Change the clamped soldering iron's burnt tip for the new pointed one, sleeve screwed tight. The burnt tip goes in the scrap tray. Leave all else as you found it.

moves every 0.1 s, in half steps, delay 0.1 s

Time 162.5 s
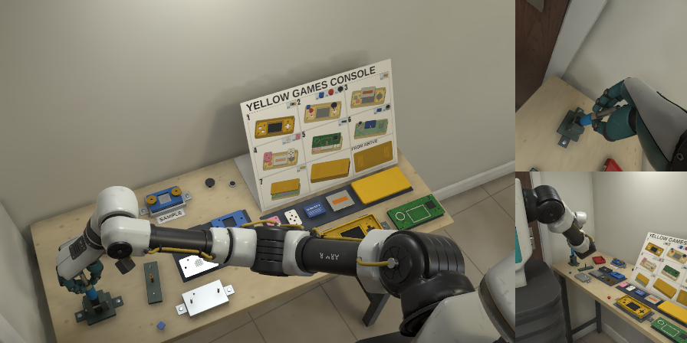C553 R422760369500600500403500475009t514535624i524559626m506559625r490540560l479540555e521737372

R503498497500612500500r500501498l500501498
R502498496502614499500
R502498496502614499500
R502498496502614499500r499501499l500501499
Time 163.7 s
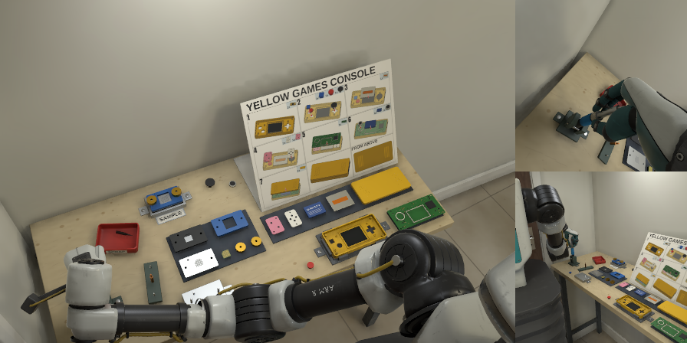C553 R422760369500600500453500588010t515534624i524559626m506558625r490543556l478541551e511736344

R503498497500462500500t500498500i500502500m500502500
R503498497499424498500t500496500i500504500m500504500
R503498500500398500500t500492500i500508500m500508500r500499504l500500502
R503494500498390501500t500495500i499508500m500509500l500499503
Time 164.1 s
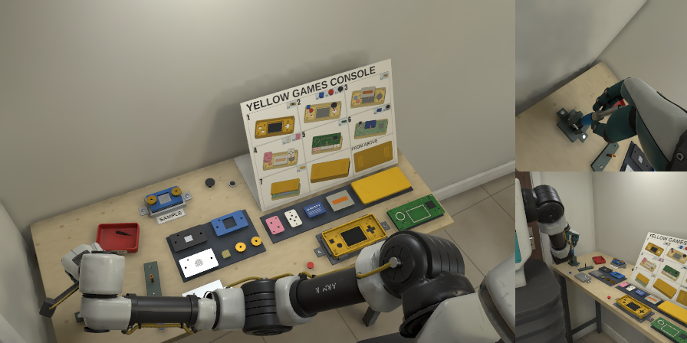C553 R422761369501600500420501559019t515529624i524564626m506563625r490542557l478541551e517740353

R503494500498390501500i499504500m500506500r500498507l501498506
R502492499498388501500m500501500
R502494499498390501500r500500504l500500503
R502492499498394501500r500500502l500500502
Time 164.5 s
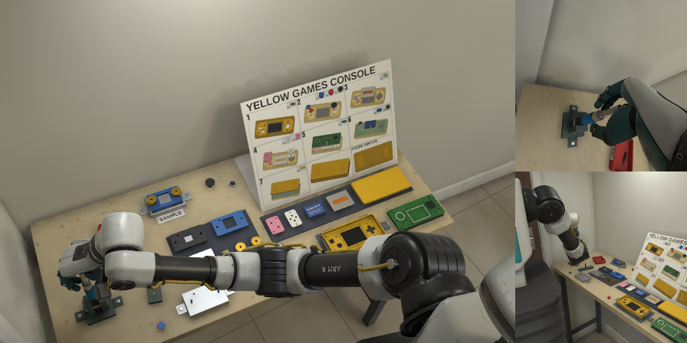C553 R422761369501600501401501486027t515526624i523568626m506568625r490540563l478540557e521737370

R501492502498396501500r500500502
R501494502498398501500
R500494500498406501500r500500501l501500501
R502494499498418501500r500500501
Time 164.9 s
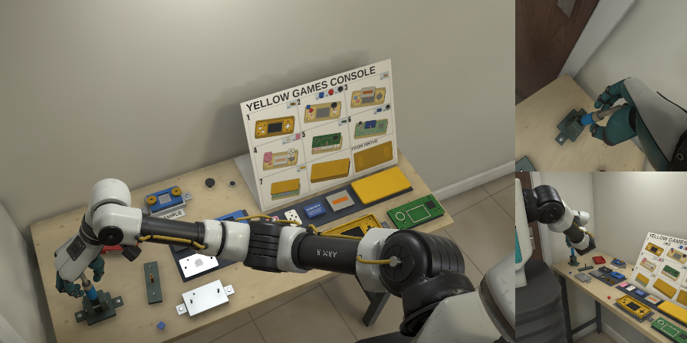C553 R422761370500600501433501426027t515526624i523568626m506568625r490540565l478539559e513727375

R502492499498426501500
R503494497500438500500
R502494496500462500500
R503494497500484500500
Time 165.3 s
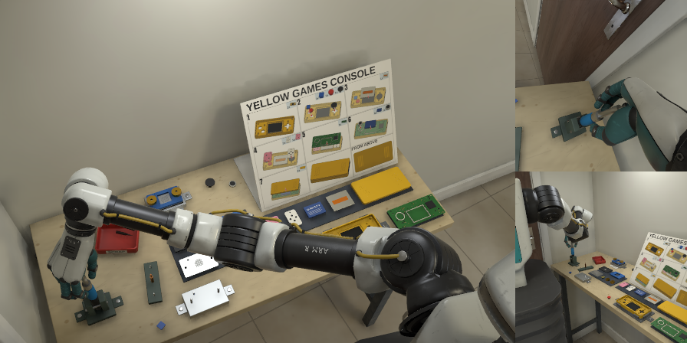C553 R421760369500600500469500405027t515526624i523568626m506568625r490540566l479539559e501715369

hold
hold
R504496499i500498500m500499500
Rt500504500i500494500m500496500
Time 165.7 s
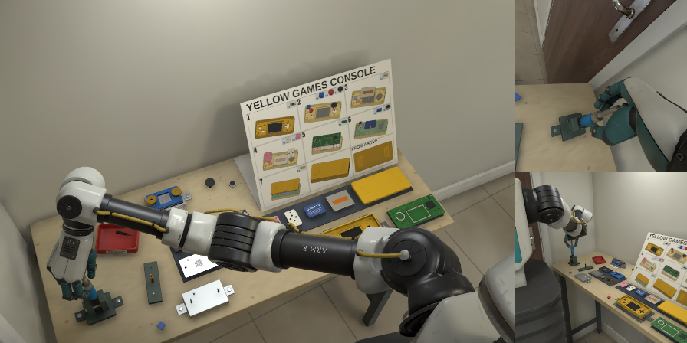C553 R421760370500600500471500404026t515526624i523567626m506568625r490540566l479539559e501714369

Rm500496500
Rt500504500i500494499m500495500
Rt500504500i500494499m500495500
Ri500495500m500495500
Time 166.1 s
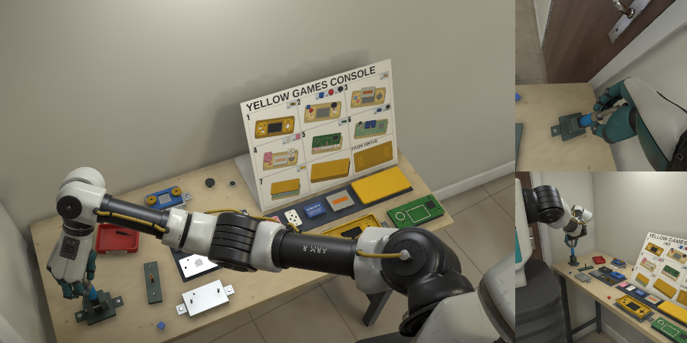C553 R421760370500600500471500404015t515531624i524561625m506562625r490540566l479539559e501714369

Rt500504500i500501500m500495500
Rt500499500i500501500m500495500
Rt500501499i500497499m500500499
Rt501507498i499493499m500497498r500500499l500500499
Rt501512497i499492498m500495497r500500497l500500497
R504496499500516500500
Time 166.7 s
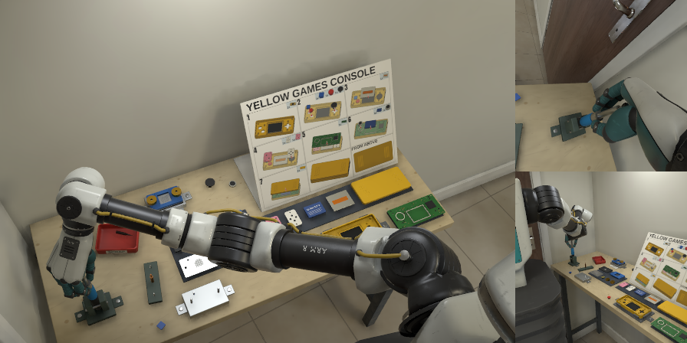C553 R421760369500600500471500404011t515533624i524559626m507558625r490540565l479540558e501714369

R504496499500542500500t501510497r500500497
R504496499500560500500m499495498r500500497l501501498
R504496499500570500500t502511497i498492498m499494498l501501498
R504496499500584500500t503513496i498491497m499493497r500500497l500501498
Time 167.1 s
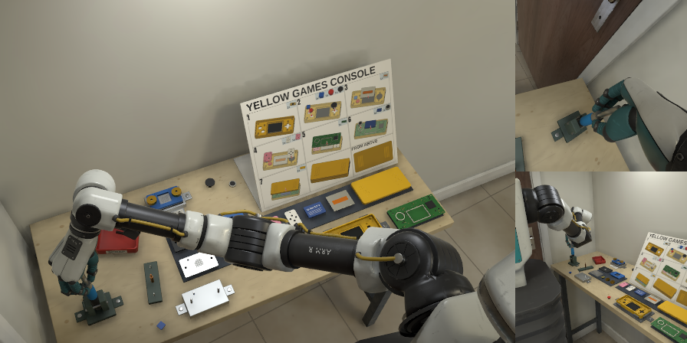C553 R421760370500600500439500421010t514534624i524559626m506558625r490540561l479540555e511725375

R506496498500596500500t503514496l500500498
R505498496501602502500r500501497l500500498
R503498497501604502500l500501498
R502498496500610500500r500501498l500501498
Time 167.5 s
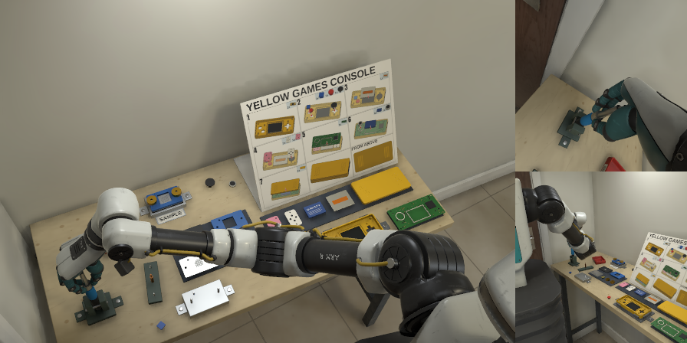C553 R422760369500600500403500478009t515535624i524558626m506558625r490541558l479541552e521736373

R502498496500614500500
R502498496502612499500r500501499
R503498497502612499500
R503498497502614499500
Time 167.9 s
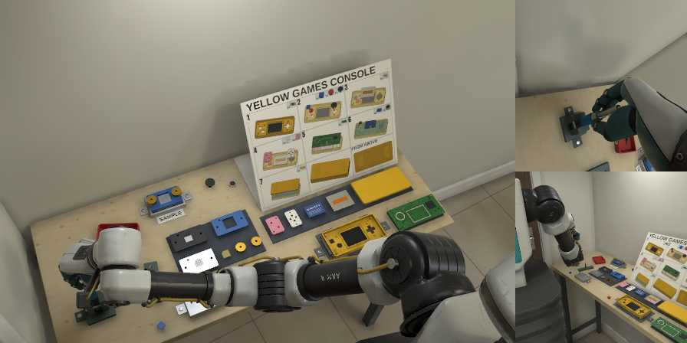C553 R422760369500600499415500553009t515535624i524558626m506558625r490542557l478542551e518741355

R502498496502608499500t501513495r499501499
R502498496503574497500
R503496497503532497500
R503496497502508499500
